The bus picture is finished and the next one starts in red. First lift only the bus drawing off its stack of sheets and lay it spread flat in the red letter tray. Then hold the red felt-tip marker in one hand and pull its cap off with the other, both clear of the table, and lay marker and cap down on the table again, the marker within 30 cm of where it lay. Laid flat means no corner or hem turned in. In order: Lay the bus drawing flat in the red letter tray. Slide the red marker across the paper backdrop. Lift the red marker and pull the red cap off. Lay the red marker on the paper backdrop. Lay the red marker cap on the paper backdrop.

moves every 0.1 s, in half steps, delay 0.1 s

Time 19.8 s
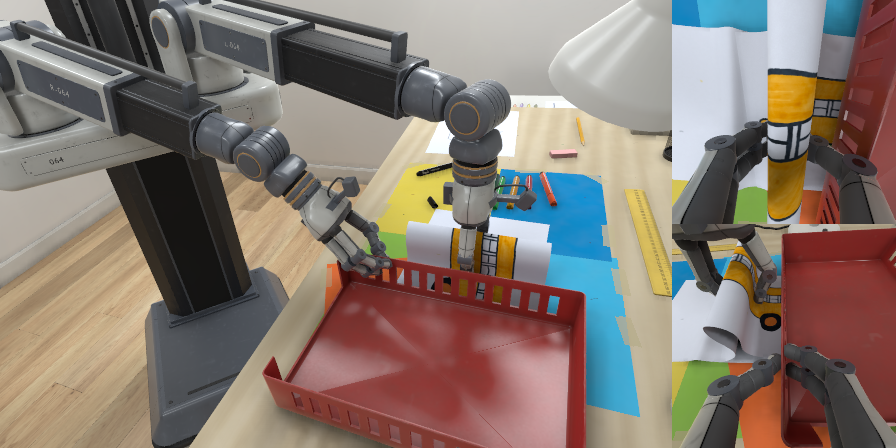C533 R501605388565571473461500408000t500492645i512507646m488507646e440555416 L538611391500600500460500408017t500521645i512487647m488488646e519545408

R499476502 L499488502t500498500i500497500m500496500
R497478500 L499488504i500496500m500495500
R497484500 L503482513i500496500
L506476521
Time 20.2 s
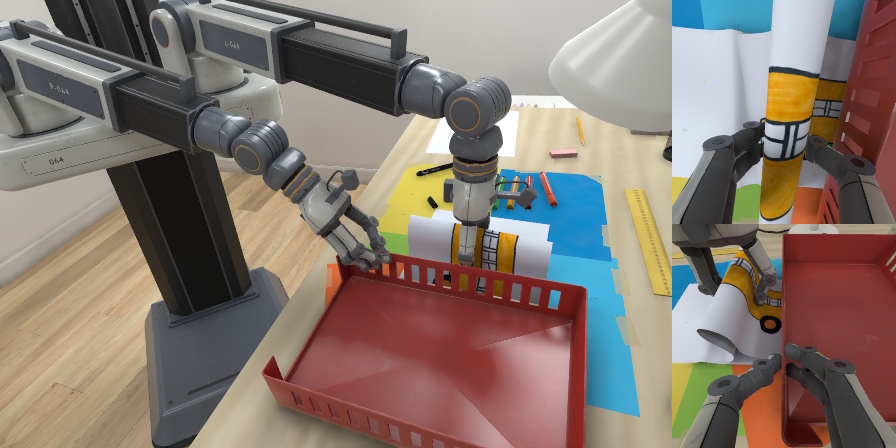C533 R501602388565571473461500408000t500492645i512507647m488507646e440552417 L538609391500600500460500408018t500520645i512485647m488485646e519544408

L510474526
Ri500492496m500493497 L510474529
L511472530
L510470529
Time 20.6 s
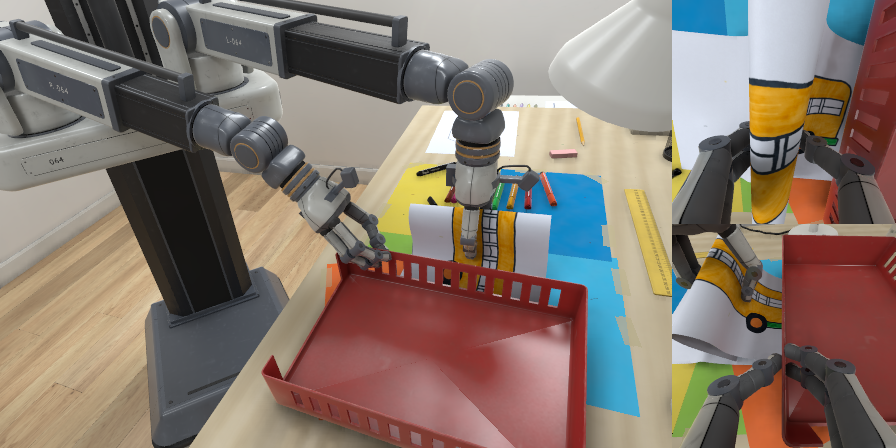C533 R501601388565571473461500408000t500492645i512507647m488507646e440552416 L540605396500600500460500408020t500519645i512482647m488482646e521540412

L510470529
L510468526t500498500i500502500m500502500
L506458521t500495499i500505499m500504499
L503448513t500494498i500506498m500505498
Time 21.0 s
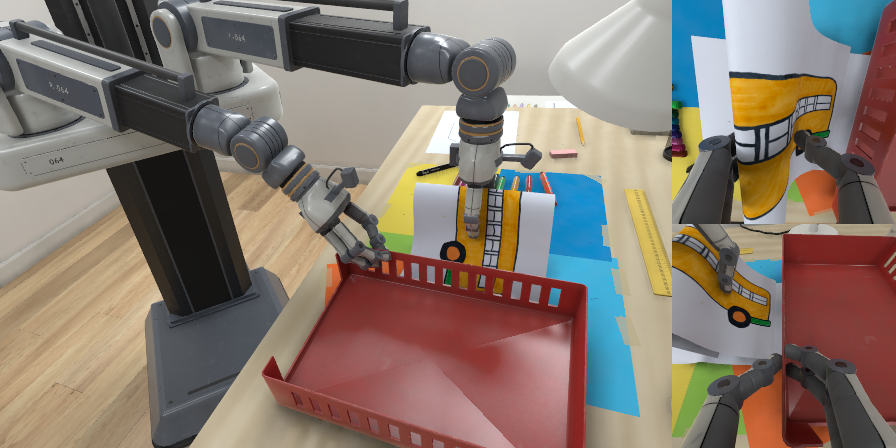C533 R501601388565571473461500408000t500492645i512507646m488507646e440552416 L542599401500600500460500408019t500519645i512482647m488483646e522536417

R499500502 L497434503t500496499m500504499
R499504502 L497422495t500499500i500502500m500501500
R499508502 L495416491t500501501i500500501
R497508500 L492418491i500499501m500499501
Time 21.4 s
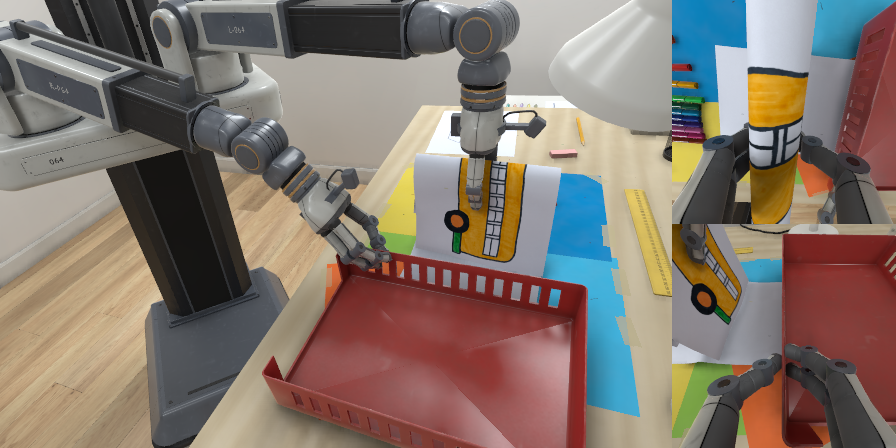C533 R501602388565571473461500408000t500492645i512507646m488507646e440553416 L542587402500600500460500408010t500514644i512488645m488487645e522525418

R497508500 L492422491t500501501
R497506500 L494430492
L497448495
R499500502 L497466497
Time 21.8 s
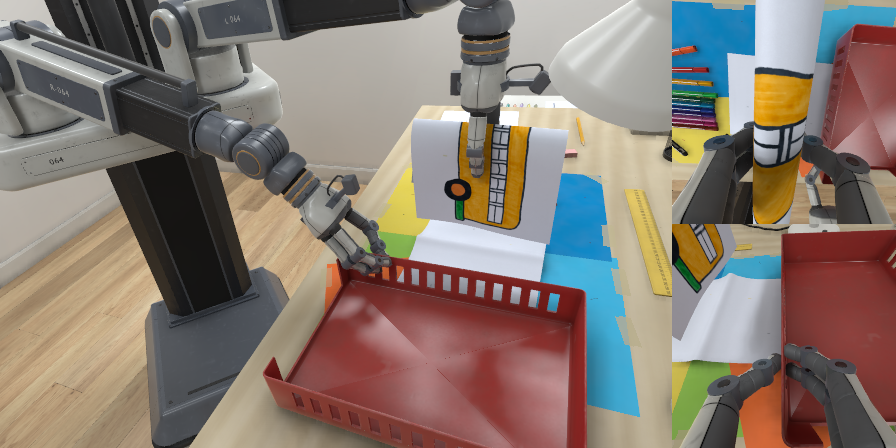C533 R501604388565571473461500408000t500492645i512507646m488507646e440555416 L542572400500600500460500408012t500516645i512487646m488486646e522512416

L496482499
hold
hold
hold
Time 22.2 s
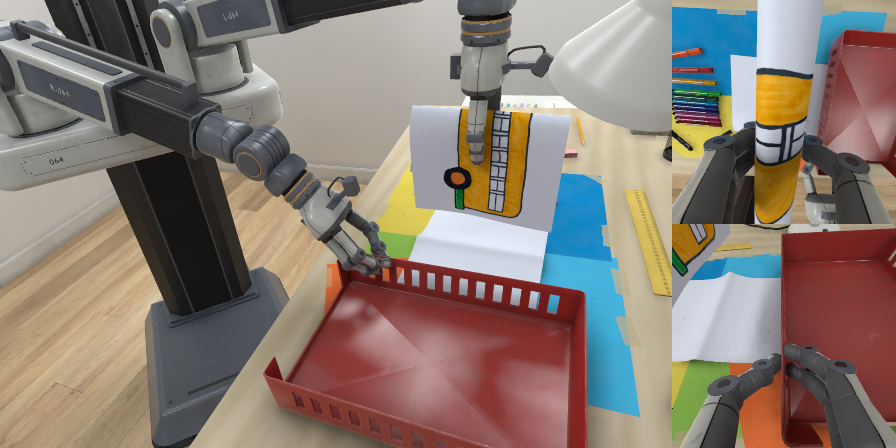C533 R501605388565571473461500408000t500492645i512507646m488507646e440555416 L541568400500600500460500408013t500516645i512487646m488486646e522509416

Lt500501500
hold
Rt500505498i500496498m500496499 L499496502500502500500
Rt500501500i500499500m500499500 L499496502500506500500
Rt500498500i500502500m500501500 L499496502500512500500
R497494500t500497500i500503500m500503500 L497496500500520500500
R496482502t500497499i500504499m500504499 L497494500500528500500
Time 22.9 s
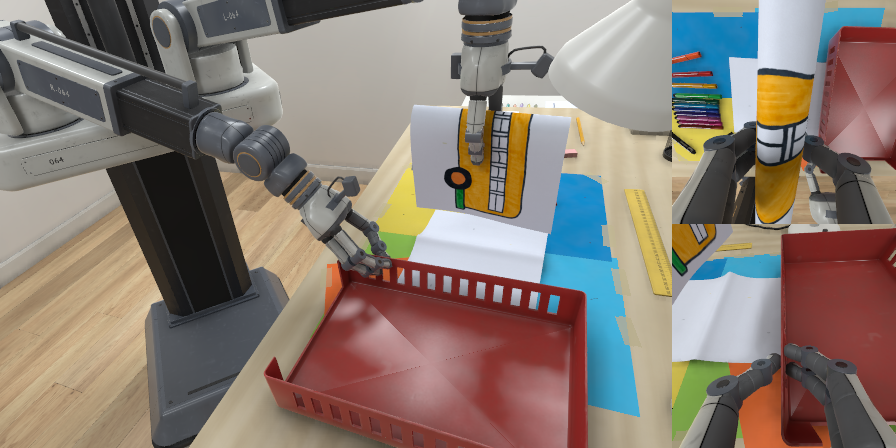C533 R501605388565571473461500408002t500490646i512508646m488509647e440555416 L541568400500600500455500411013t500517645i512487646m488486646e522509416

R493468502t500492500i500508500m500508500 L497494500500534500500
R486446501t500490500i500511500m500511500 L499492502498538499500
R477426497500502500500i500509501 L499494502498538499500
R458424481500502503500 L494494498501538498500
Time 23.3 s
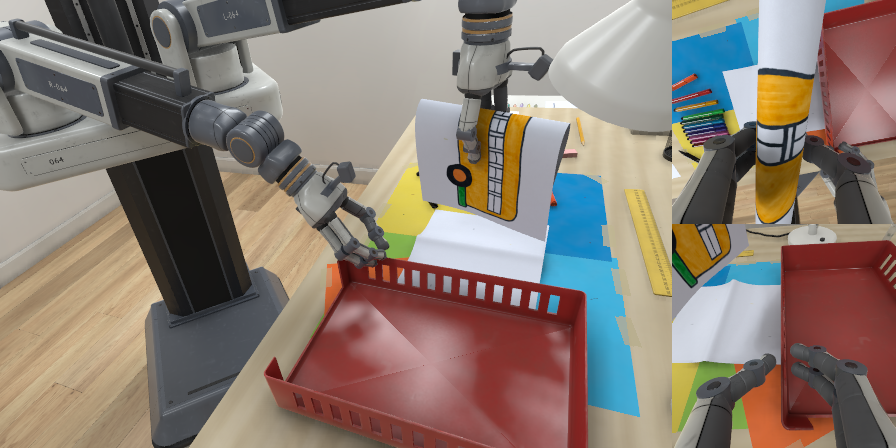C533 R500597388565571473461500408019t500481645i512517646m488517646e439550417 L541567400500600500434500424013t500517645i512487646m488486646e522508416

R438438459502502504500 L488494490501540498500
R422456441503504505500 L480494481500540500500
R417466434503504505500i500501500 L472496471500538500500
R417472431502504507500 L464496462500538500500
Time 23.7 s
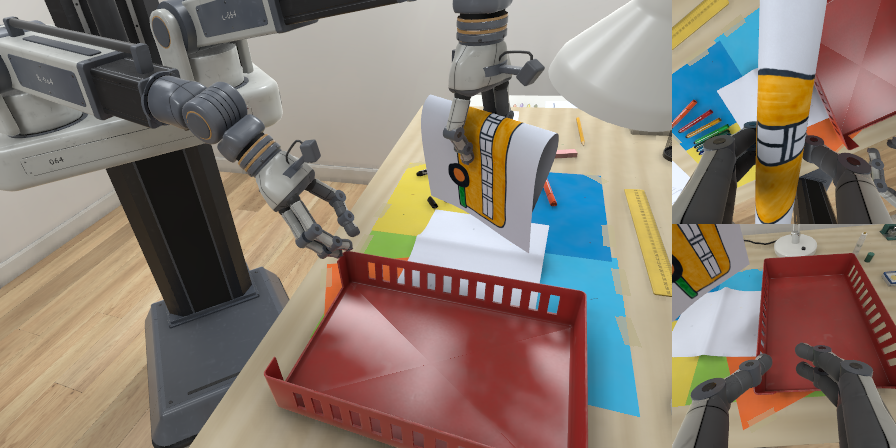C533 R487586379562573472459501409025t500478645i512520647m488521646e430539412 L539567397500600500416500445013t500517645i512487646m488486646e520508414

R415472430502504507500 L454496452500540500500
R417472431502504507500 L451498447500540500500
R417472431502504507500 L448498444500538500500
R417472431502504507500 L448498444500538500500
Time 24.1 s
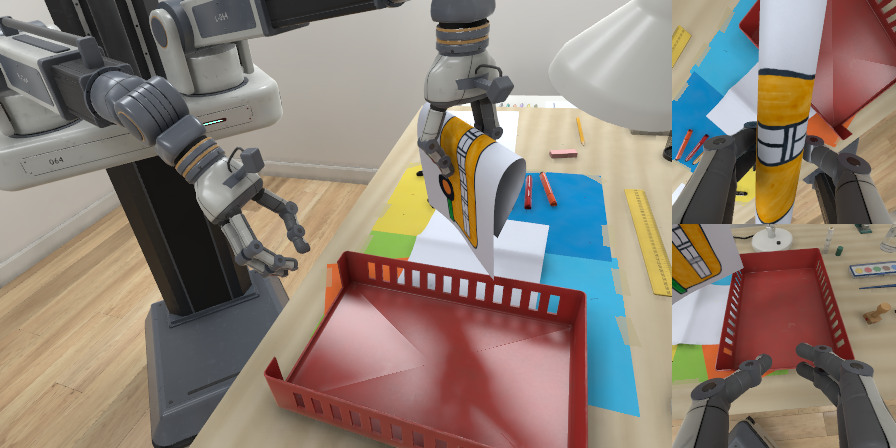C533 R470581365558576472457500410025t500478645i512521647m488521646e418533401 L530567387500600500404500471013t500517645i512487646m488486646e513508406

R415472433503504505500 L448498444500538500500
R415472433503504505500 L449498442500540500500
R415472433502504507500 L449498442497540500500
R421474435502504507500 L446498443497540500500
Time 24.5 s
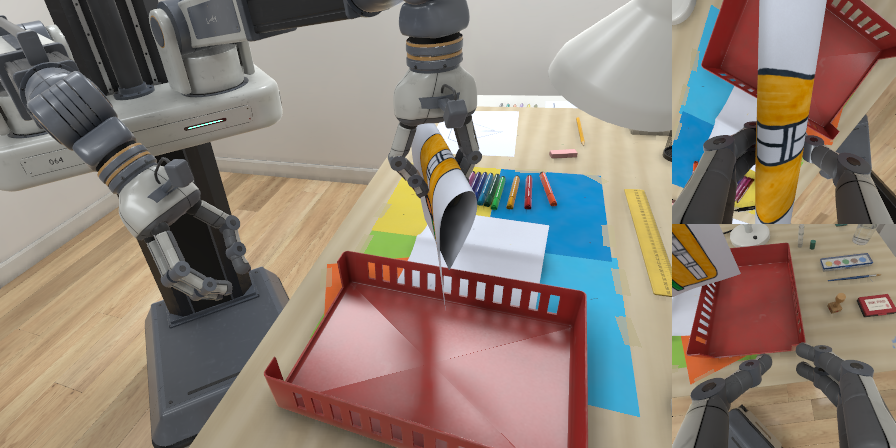C533 R453576351555579473454501411025t500478645i512521647m488521646e406528389 L520567375500600500400500498013t500517645i512487646m488486646e505508396

R431478446502504507500 L448498444500538500500
R446480458502504504500 L448500444500538500500
R465486474 L448504444500538500500
R481492485 L453524451500536500500
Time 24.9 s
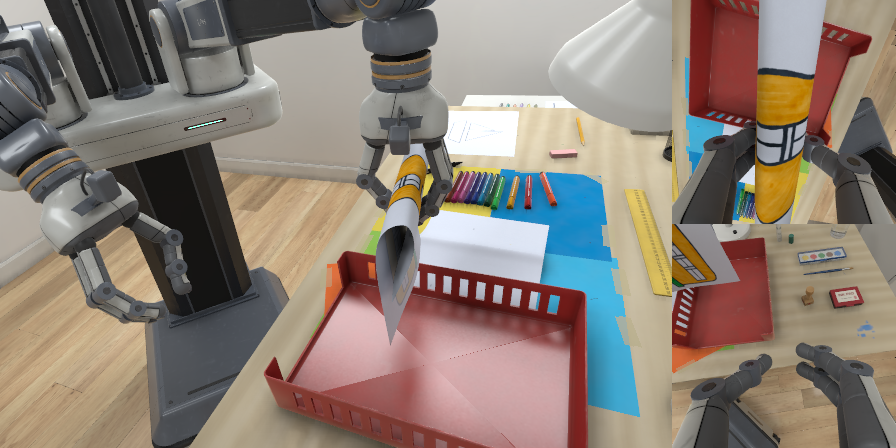C533 R440572341551582473452501412025t500478645i512521647m488521646e397523380 L509567363500600500403500525013t500517645i512487646m488486646e497508385

R491496495499500502500 L463556459500528500500
R497496500 L480578473498518499500
L496584486
L515574491497502497500
